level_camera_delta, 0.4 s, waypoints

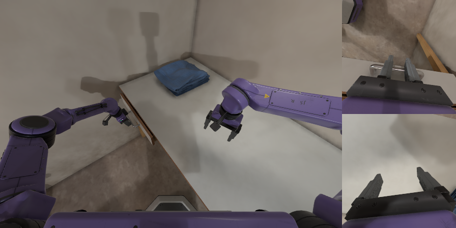R 198 464 275, 0 100 0, -83 0 56, 94. L -294 712 493, 20 97 14, -58 0 81, 32. Base. Head 0 52. Camera 1426, 0 78 62, 100 0 0

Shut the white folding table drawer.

R500500500 L509499506501500500500 B500500500 E500500
